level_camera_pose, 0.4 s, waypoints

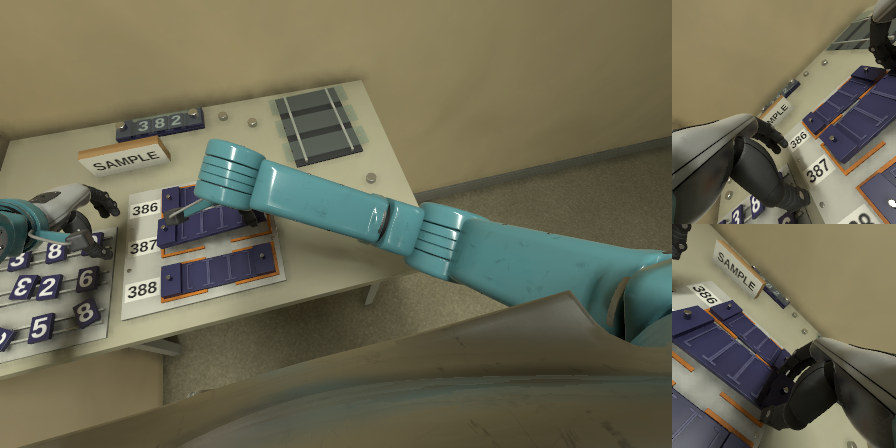R -158 486 300, 1 100 -7, -25 7 97, 52, tips 15 13 124, 21 79 125, 4 80 125. L -381 458 232, 0 100 0, 26 0 -97, 66, tips 15 -6 124, 21 -87 126, 4 -87 125. Base. Camera 556, 0 88 47, 100 0 0
R460622325501600493475507597052t500500500i500500500m500500500 L405614308500600500526500403066t500500500i500500500m500500500 B500500500

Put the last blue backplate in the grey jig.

R461623325500600493475507597037t502530494i500480496m500490498 Li500499500m500499500
